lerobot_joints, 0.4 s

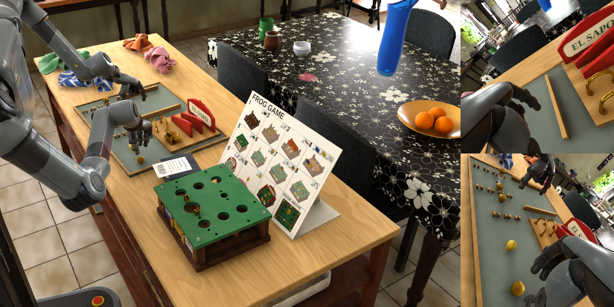R joints 30 4 -70 90 16 -60 21, 398 217 88, -1 -1 -100, 48 88 -1, 33, tips 17 22 124, 26 72 125, 6 72 124, -13 40 66. L joints -7 100 -50 107 2 -26 117, 414 532 97, 0 1 -100, -86 -50 -1, 51, tips 17 -1 124, 28 -92 125, 6 -44 75, -13 -40 66. Torso joints 768. Base. Camera 326 -1125 983, 23 78 -58, 96 -29 -1
{"right_j1.pos": 29.6, "right_j2.pos": 3.9, "right_j3.pos": -70.0, "right_j4.pos": 90.1, "right_j5.pos": 16.3, "right_j6.pos": -59.7, "right_j7.pos": 20.8, "right_grip.pos": 34, "right_thumb_x.pos": 16.7, "right_thumb_y.pos": 22.4, "right_thumb_z.pos": 123.9, "right_index_x.pos": 25.8, "right_index_y.pos": 71.5, "right_index_z.pos": 124.6, "right_middle_x.pos": 5.6, "right_middle_y.pos": 71.6, "right_middle_z.pos": 124.4, "right_ring_x.pos": -13.1, "right_ring_y.pos": 40.3, "right_ring_z.pos": 66.5, "left_j1.pos": -7.0, "left_j2.pos": 99.8, "left_j3.pos": -50.0, "left_j4.pos": 106.9, "left_j5.pos": 2.1, "left_j6.pos": -26.3, "left_j7.pos": 117.3, "left_grip.pos": 53, "left_thumb_x.pos": 16.8, "left_thumb_y.pos": -0.9, "left_thumb_z.pos": 123.7, "left_index_x.pos": 27.7, "left_index_y.pos": -92.3, "left_index_z.pos": 125.0, "left_middle_x.pos": 5.6, "left_middle_y.pos": -44.0, "left_middle_z.pos": 74.8, "left_ring_x.pos": -13.1, "left_ring_y.pos": -40.3, "left_ring_z.pos": 66.5, "t1.pos": 768.0, "forward.pos": 0.0, "left.pos": 0.0, "turn_left.pos": 0.0}

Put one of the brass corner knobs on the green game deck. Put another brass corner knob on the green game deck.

{"right_j1.pos": 28.9, "right_j2.pos": 2.0, "right_j3.pos": -71.3, "right_j4.pos": 84.7, "right_j5.pos": 15.0, "right_j6.pos": -55.6, "right_j7.pos": 21.0, "right_grip.pos": 34, "right_thumb_x.pos": 16.7, "right_thumb_y.pos": 22.4, "right_thumb_z.pos": 123.9, "right_index_x.pos": 25.3, "right_index_y.pos": 71.7, "right_index_z.pos": 124.6, "right_middle_x.pos": 5.6, "right_middle_y.pos": 72.0, "right_middle_z.pos": 124.7, "right_ring_x.pos": -13.1, "right_ring_y.pos": 40.2, "right_ring_z.pos": 66.6, "left_j1.pos": -29.6, "left_j2.pos": 106.7, "left_j3.pos": -40.4, "left_j4.pos": 101.1, "left_j5.pos": -37.1, "left_j6.pos": -18.4, "left_j7.pos": 160.8, "left_grip.pos": 53, "left_thumb_x.pos": 17.5, "left_thumb_y.pos": -0.2, "left_thumb_z.pos": 123.6, "left_index_x.pos": 28.4, "left_index_y.pos": -92.7, "left_index_z.pos": 125.0, "left_middle_x.pos": 5.6, "left_middle_y.pos": -44.0, "left_middle_z.pos": 75.0, "left_ring_x.pos": -13.3, "left_ring_y.pos": -40.2, "left_ring_z.pos": 66.0, "t1.pos": 767.9, "forward.pos": 0.0, "left.pos": 0.1, "turn_left.pos": 0.0}
